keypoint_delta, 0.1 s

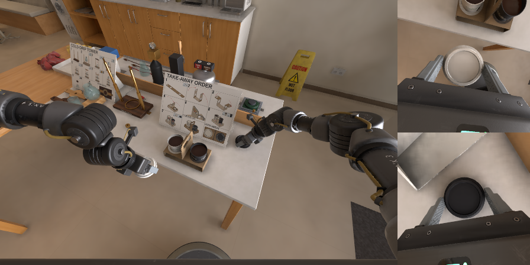R 244 717 544, -28 91 32, 75 0 66, 84. L -199 541 297, 16 93 32, 90 0 -44, 84. Base. Head 0 50. Camera 734, 0 77 64, 100 0 0

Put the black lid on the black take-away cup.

R504457483503499504496499498 L497505519499499491515499502 B500500500 E501500
